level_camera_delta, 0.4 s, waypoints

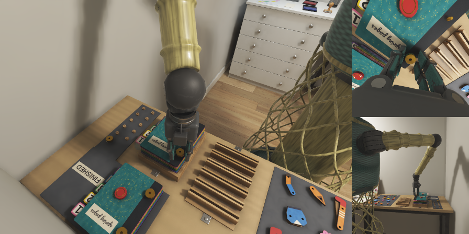R 26 473 314, 1 100 1, 99 -1 -11, 31. Base. Camera 1375, 2 72 69, 100 -3 0

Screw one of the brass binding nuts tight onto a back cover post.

R500500500500500500481 B500500500
